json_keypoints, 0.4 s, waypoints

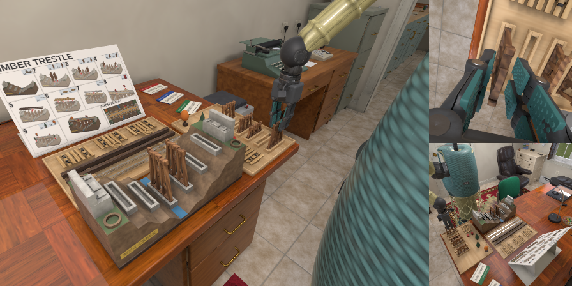R 552 -287 110, 0 0 -100, 98 18 0, 24. Base. Camera 111 330 525, 64 -50 -58, -59 -81 4
{"arm": {"points": [552.2, -286.7, 229.6, 530.4, -290.9, 109.6, 573.7, -283.1, 109.6]}, "base": [0.0, 0.0, 0.000]}

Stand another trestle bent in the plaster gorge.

{"arm": {"points": [551.9, -286.3, 230.0, 539.1, -289.2, 110.0, 564.7, -284.4, 110.0]}, "base": [0.0, 0.0, 0.001]}
